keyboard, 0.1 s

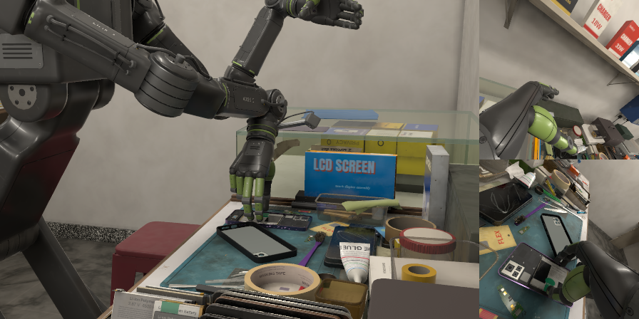R 38 320 1019, 1 100 -1, -34 0 -94, 48, tips 16 15 124, 24 78 126, 6 78 125, -10 40 66, -21 39 60. L 195 -68 1191, -6 32 -94, -99 8 9, 96, tips 15 12 123, 21 -106 124, 4 -106 125, -13 -107 122, -28 -104 102. Base. Camera 349, 0 21 98, 100 1 0

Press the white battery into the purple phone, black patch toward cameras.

R> index 0 0 -1
